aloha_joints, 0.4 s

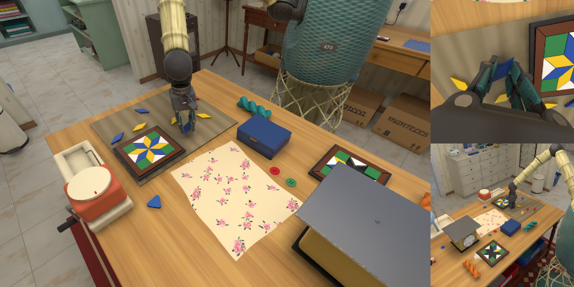R joints 138 43 11 110 -63 -45 -8, 670 -413 59, 0 0 -100, 64 -76 0, 26. Torso joints 604. Base. Camera 1185 -67 577, -64 -29 -71, -40 92 -1
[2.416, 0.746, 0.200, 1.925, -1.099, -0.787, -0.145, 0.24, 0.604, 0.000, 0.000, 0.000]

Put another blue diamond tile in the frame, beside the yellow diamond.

[2.459, 0.640, 0.257, 2.009, -1.050, -0.781, 0.018, 0.19, 0.605, 0.000, 0.000, 0.000]
